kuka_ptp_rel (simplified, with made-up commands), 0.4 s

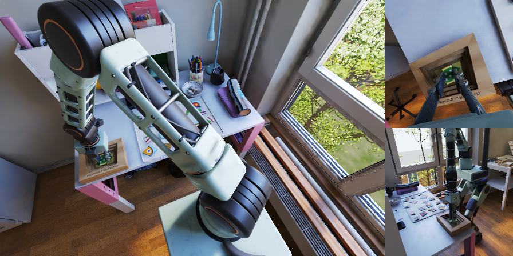R joints -30 46 13 106 -20 18 66, 431 358 43, 13 17 -98, -15 -97 -19, 26. Torso joints 283. Base. Head -22 55. Camera -13 108 728, 53 -21 -82, -37 -93 0

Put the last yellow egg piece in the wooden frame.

PTP_REL {A1 -0.14, A2 0.61, A3 0.24, A4 -1.48, A5 0.30, A6 2.94, A7 -0.24}
GRIP(22.9)
